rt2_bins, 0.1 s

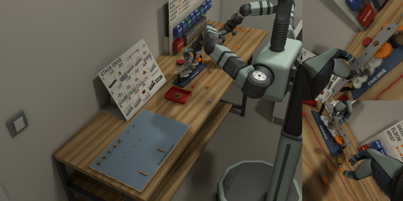R 476 -341 137, 0 0 -100, 96 29 0, 26, tips 12 20 105, 20 59 105, 6 58 106, -8 34 55. L 570 -144 111, 0 1 -100, -100 10 0, 23, tips 13 -21 105, 20 -57 105, 6 -57 105, -9 -36 47. Base. Camera -241 1445 1203, 46 -64 -62, -84 -53 -7

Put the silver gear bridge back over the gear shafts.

0 128 128 128 128 128 128 172 128 128 128 128 128 128 128 128 128 128 128 128 128 128 126 128 128 128 227 128 128 128 128 128 128 128 128 128 128 128 128 128 128 128
